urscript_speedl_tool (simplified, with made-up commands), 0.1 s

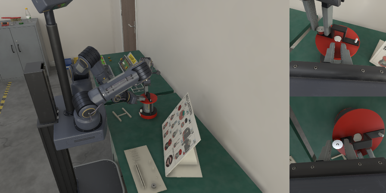R 0 821 1371, 0 100 0, 18 0 -98, 30. L -24 829 1296, 76 41 50, 55 -1 -83, 14. Base. Camera 983, -1 53 85, 100 1 0

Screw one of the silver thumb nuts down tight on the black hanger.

right: speedl(in_tool([0.001, -0.004, 0.005, 0.00, 0.00, -0.23]), a=5)
right: rq_move(204)
left: speedl(in_tool([0.000, 0.000, 0.000, 0.00, 0.00, 0.00]), a=5)
left: rq_move(222)
set_base([0.000, 0.000, 0.00])
